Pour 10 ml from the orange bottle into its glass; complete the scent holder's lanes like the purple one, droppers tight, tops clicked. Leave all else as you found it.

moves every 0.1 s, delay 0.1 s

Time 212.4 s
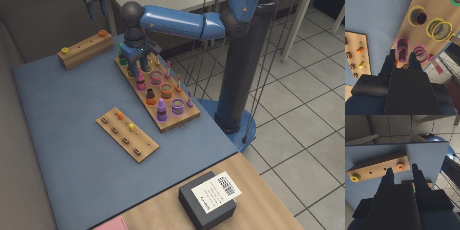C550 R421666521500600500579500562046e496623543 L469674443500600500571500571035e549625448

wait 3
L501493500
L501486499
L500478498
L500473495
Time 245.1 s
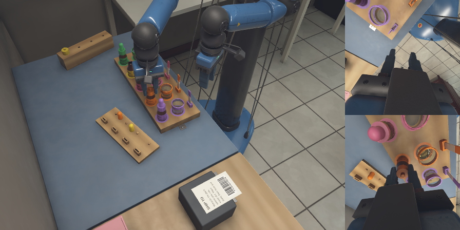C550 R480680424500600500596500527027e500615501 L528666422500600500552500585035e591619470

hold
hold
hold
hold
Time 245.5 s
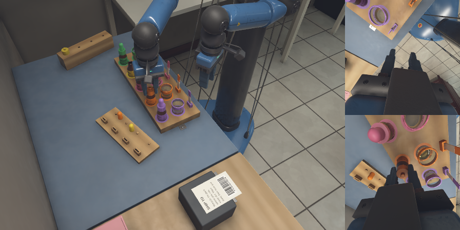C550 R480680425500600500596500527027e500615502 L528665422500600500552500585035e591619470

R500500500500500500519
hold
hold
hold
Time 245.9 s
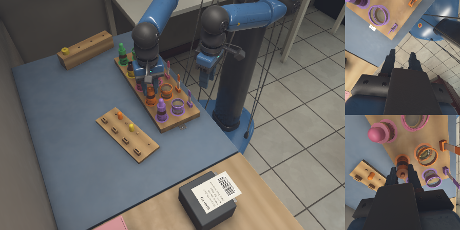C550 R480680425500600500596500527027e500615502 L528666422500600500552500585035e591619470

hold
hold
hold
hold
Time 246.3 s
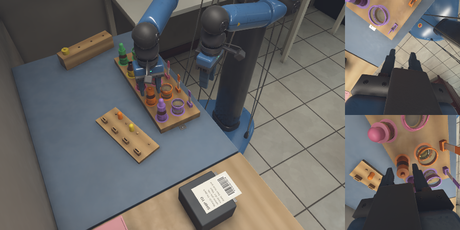C550 R480680425500600500596500527046e500615502 L528666422500600500552500585035e591619470

hold
hold
R500492500
R499482501
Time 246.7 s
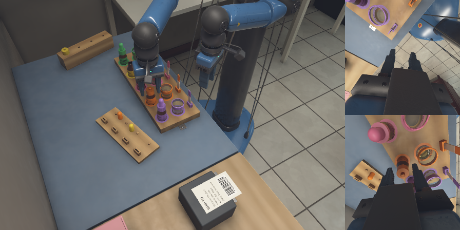C550 R480680425500600500596500527046e500615502 L528666422500600500552500585035e591619470

R495473503500498500500
R490469507500495500500
R479474515500491500500
R467484522500487500500
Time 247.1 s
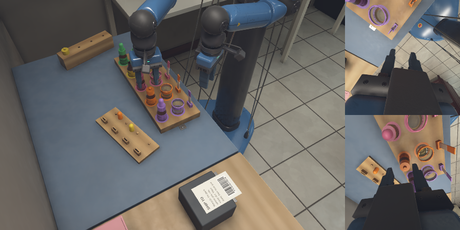C550 R478669426500600500595500530046e499615503 L528666422500600500552500585035e591619470

R459491527500484500500
R457495529500482500500
R457499529501482500500
R456501529501482500500
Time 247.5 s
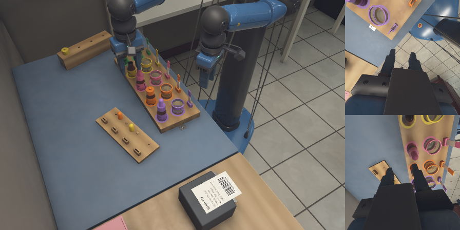C550 R461664437500600499586500551046e495617509 L528666422500600500552500585035e591619470

R456504529500482500500
R457506529500481501500
R457507529500481501500
R456506529500482500500
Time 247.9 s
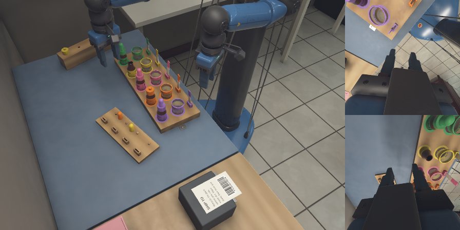C550 R442665450500600499568500573046e489618514 L528666422500600500552500585035e591619470

R456506528501482500500
R456506528501482501500
R457506529500482501500
R457506529500482501500
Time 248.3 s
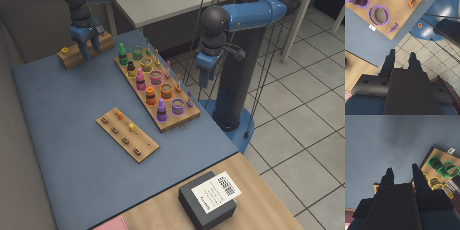C550 R422668462500600500546500589046e481616516 L528666422500600500552500585035e591619470

R457506529500482501500
R457505528500482500500
R459505527500482500500
R463505524500484501500
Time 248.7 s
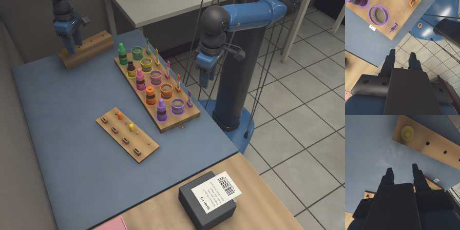C550 R403671475501600499520500598046e470612518 L528666422500600500552500585035e591619470

R473504518500488501500
R483502512501493501500
R492500506501497500500
R498499501500499500500
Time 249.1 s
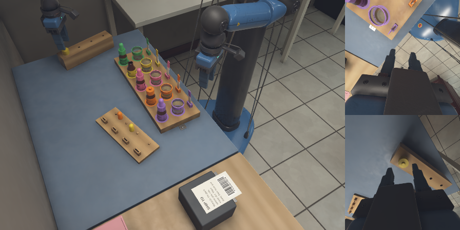C550 R390673483500600500501500600046e462607519 L528666422500600500552500585035e591619470

hold
hold
R500507500
R500513500
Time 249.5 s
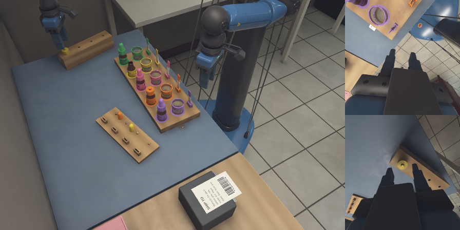C550 R390673484500600500500500600046e461607519 L528666422500600500552500585035e591619470

R500517500
R500518499
R501516499
R501511500
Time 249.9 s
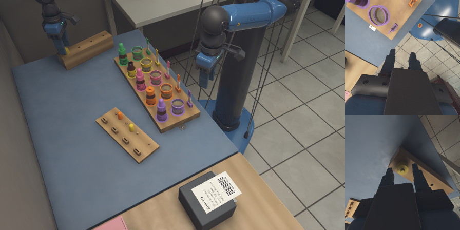C550 R389680483500600500500500600046e460606518 L528666422500600500552500585035e591619470

R500505500
hold
hold
R500500500500500501468
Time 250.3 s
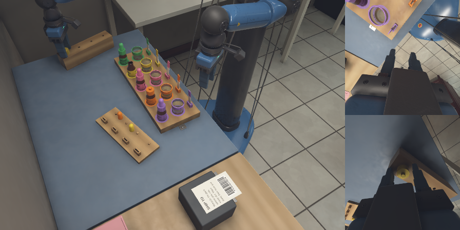C550 R390683483500600500500500600046e459605518 L528666422500600500552500585035e591619470

hold
R500500500500500500500
hold
hold
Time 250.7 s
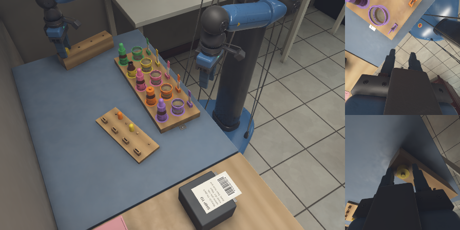C550 R390683483500600500500500600041e459605518 L528666422500600500552500585035e591619470

hold
hold
hold
R501494500
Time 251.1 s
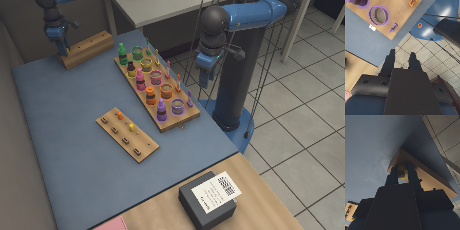C550 R389683483500600500500500600027e459605518 L528666422500600500552500585035e591619470

R501487500
R500479500
R500473501
R501470501
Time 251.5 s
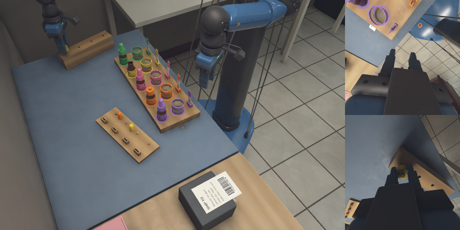C550 R390678483500600500500500600027e461607518 L528666422500600500552500585035e591619470

R502470500
R506477497500498500500
R512486496500496499500
R521493493500493499500
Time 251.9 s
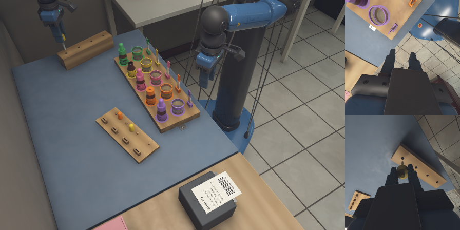C550 R391665483499600499499501600027e463608519 L528666422500600500552500585035e591619470

R529496490500490500500
R539498488501488500500
R544497486500486500500
R547497485500485500500
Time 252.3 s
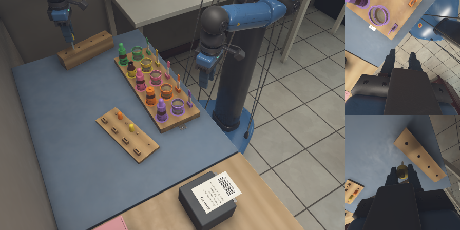C550 R403663479500600500485500599027e472613520 L528666422500600500552500585035e591619470

R548498485500485499500
R548498485500485499500
R547497485500484499500
R547497485500484500500
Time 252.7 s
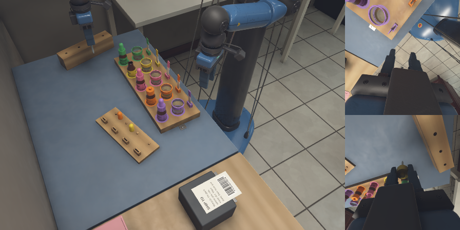C550 R424662472500600500463500593027e485619522 L528666422500600500552500585035e591619470

R547498484500485500500
R546498485500485499500
R543498486500486499500
R535500488500489499500
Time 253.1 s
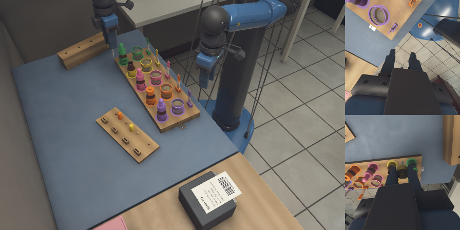C550 R445661466499600500442500581027e495622525 L528666422500600500552500585035e591619470

R527502491500491499500
R518504494500494500500
R511505496499496500500
R505504498
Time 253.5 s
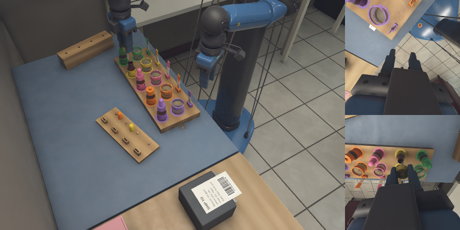C550 R458662462500600500431500572027e500623526 L528666422500600500552500585035e591619470

hold
hold
hold
R499507500
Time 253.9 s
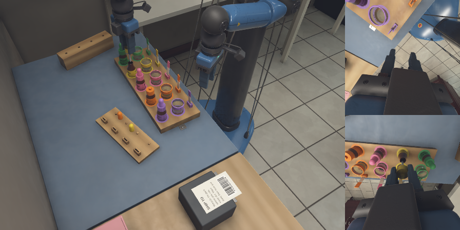C550 R459663461500600499430500571027e500624527 L528666422500600500552500585035e591619470

R499516500501500500500
R500522501
R500524500
R500520500
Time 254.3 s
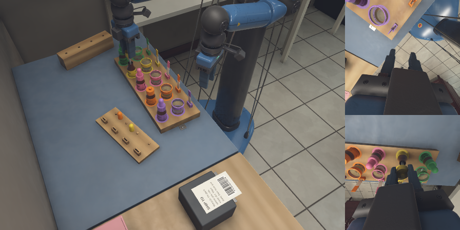C550 R459669461500600500430500571027e501624528 L528666422500600500552500585035e591619470

R500513500
R500506501
hold
R500500500
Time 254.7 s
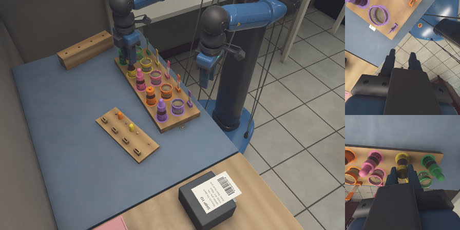C550 R459675461500600500430500571027e501624528 L528666422500600500552500585035e591619470

hold
hold
R501501500
R501502500
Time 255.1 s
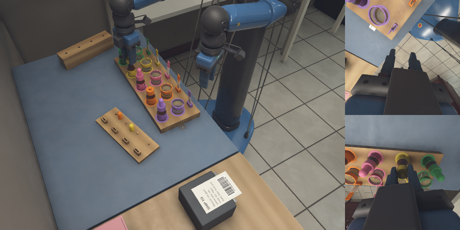C550 R459675461500600500430500571027e501624528 L528666422500600500552500585035e591619470

R501503500500501500500
R500503500
R500503500
R500503500
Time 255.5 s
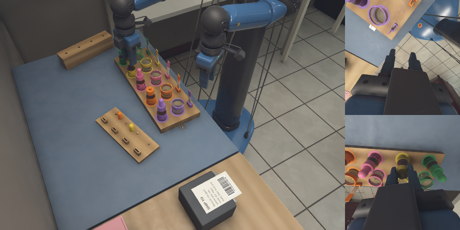C550 R459676461500600500430500572027e501624528 L528666422500600500552500585035e591619470

R500504500
R500504500
hold
hold
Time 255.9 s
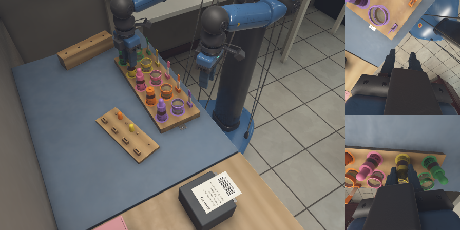C550 R459678461500600500430500572027e501624529 L528666422500600500552500585035e591619470

hold
hold
hold
hold
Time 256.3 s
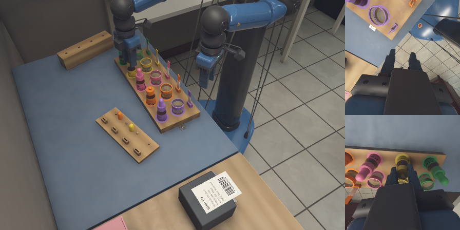C550 R459678461500600500430500572027e501624529 L528666422500600500552500585035e591619470

hold
hold
hold
R500501500
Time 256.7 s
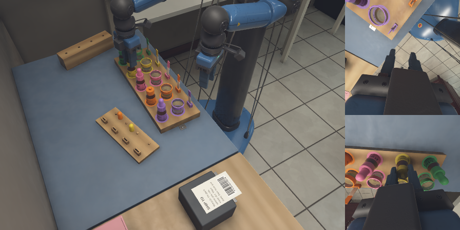C550 R459678461500600500430500572027e501624529 L528666422500600500552500585035e591619470

R500502500500502500500
R500503500500513500500
R500503500500526500500
R500503500500537500500
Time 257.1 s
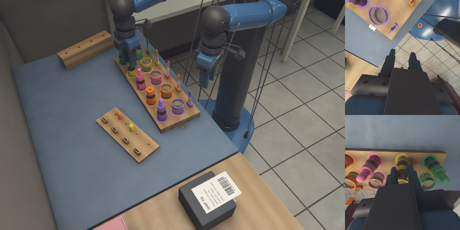C550 R459678461500600500436500577027e501624528 L528666422500600500552500585035e591619470

R500503500500544500500
R500504500500547500500
R500504501500548500500
R500504501499548500500
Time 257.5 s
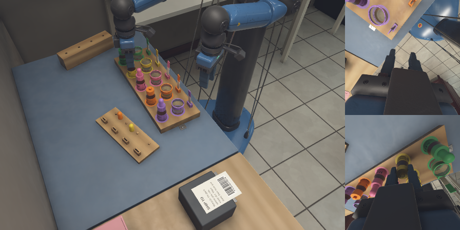C550 R459678461500600500493500600027e501624528 L528666422500600500552500585035e591619470

R500505500499548500500
R500505500500548500500
R500505500500549500500
R500505500500548500500
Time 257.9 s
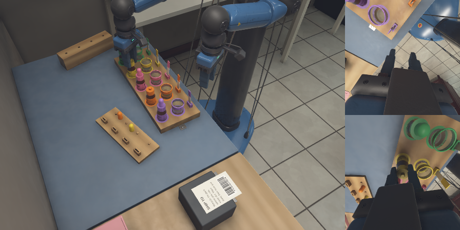C550 R459679461500600500561500579027e501624528 L529666422500600500552500585035e591619470

R500505500500548500500
R500505500500548500500
R500505500499547500500
R500505500499541500500
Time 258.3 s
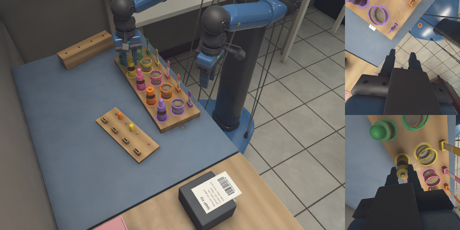C550 R459679461500600501598500519027e501624528 L528666422500600500552500585035e591619470

R499505500500533500500
R499505500500519500500
R500505500500507500500
hold
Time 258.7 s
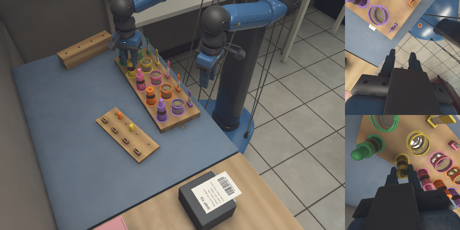C550 R459679461500600500596500472027e501624528 L529666422499600500552500585035e591619470

hold
hold
hold
hold
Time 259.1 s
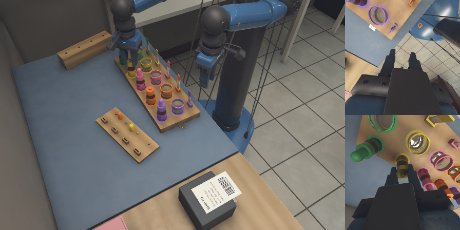C550 R459679461500600500596500471027e501624528 L528666422500600500552500585035e591619470

hold
R500502500
R500500501500500500512
hold
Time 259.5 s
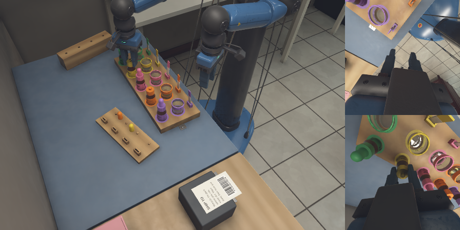C550 R459679461500600500596500471027e501624528 L528666422500600500552500585035e591619470

R500500500
hold
hold
hold
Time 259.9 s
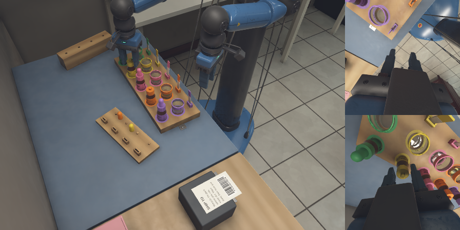C550 R459679461500600500596500471039e501624529 L528666422500600500552500585035e591619470

R500499500500498500500
R500500500500486500500
R500500500500471500500
R500500500500459500500
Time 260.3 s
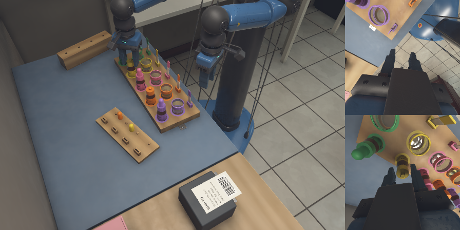C550 R459679461500600500598500480039e501624529 L528666422500600500552500585035e591619470

R500500500500451500500
R500500500500448500500
R500500500500447500500
R500500500500447500500
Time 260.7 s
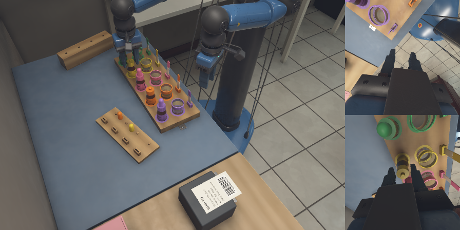C550 R459679461500600500588500548039e501624529 L528666422500600500552500585035e591619470

R500500500500447500500
R500499500500447500500
R500499500500447500500
R500500500500447500500
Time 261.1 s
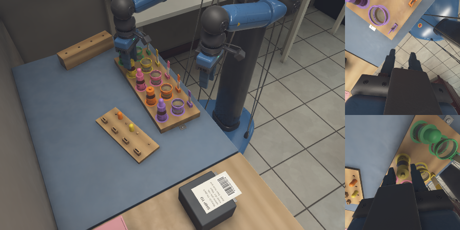C550 R459679461500600500526500596039e502624529 L528666422500600500552500585035e591619470

R500500500500448500500
R500500501500447500500
R500500500500447500500
R500500500501447500500
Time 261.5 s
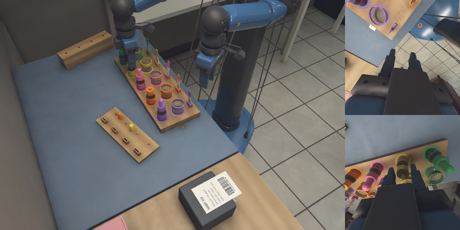C550 R459679461500600500449500586039e502624529 L528666422500600500552500585035e591619470

R500500500501447500500
R500500500500447500500
R500500500500448500500
R500500500500448500500
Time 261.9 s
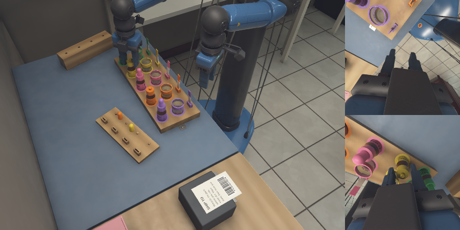C550 R459679461500600500402500522039e501624529 L528666422500600500552500585035e591619470

R500500500500447500500
R500499500500447500500
R500499500500447500500
R500500500500447500500
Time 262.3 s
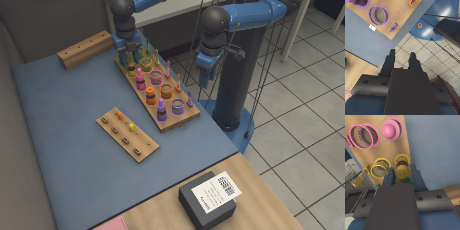C550 R459679461500600500416500445039e501624529 L528666422500600500552500585035e591619470

R500500500500447500500
R500500500500447500500
R500500500500447500500
R500500501500448500500
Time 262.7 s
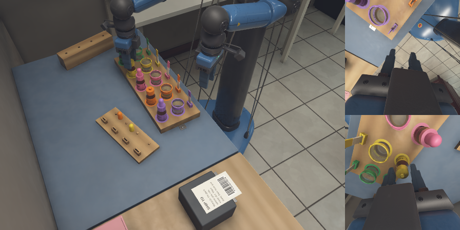C550 R459679461500600500482500402039e501624529 L528666422500600500552500585035e591619470

R500500501500449500500
R500500500500455500500
R500499500500464500500
R500499500500479500500
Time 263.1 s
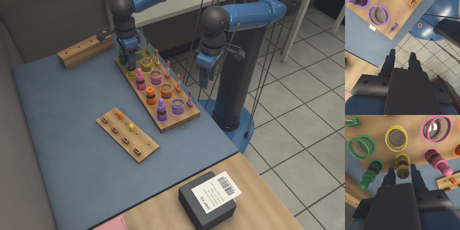C550 R459679461500600500554500416039e501624529 L528666422500600500552500585035e591619470

hold
hold
R501500500500500500475
hold
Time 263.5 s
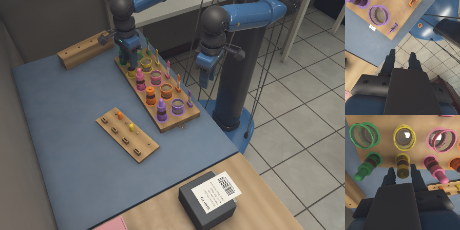C550 R459679461500600500568500427039e501624528 L528666422500600500552500585035e591619470

R500500500
hold
hold
hold
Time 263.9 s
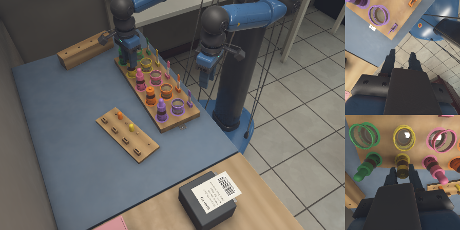C550 R459679461500600500569500427027e501624528 L528666422500600500552500585035e591619470

R500500500
R500503500
R500505500500503500500
R500505500499515500500
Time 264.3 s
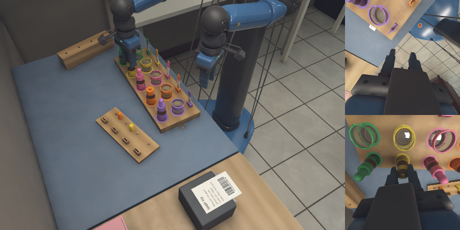C550 R459679461500600501568500427027e501624528 L528666422500600500552500585035e591619470

R500506500499529500500
R500506500500541500500
R500506500500549500500
R500506500500553500500
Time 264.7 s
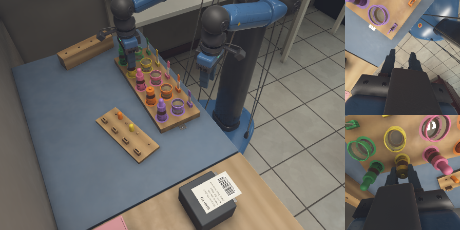C550 R459679461500600500535500406027e501624528 L529666423499600500552500585035e591619470

R500506500500554500500
R500506500499554500500
R500506500499553500500
R500506500500553500500
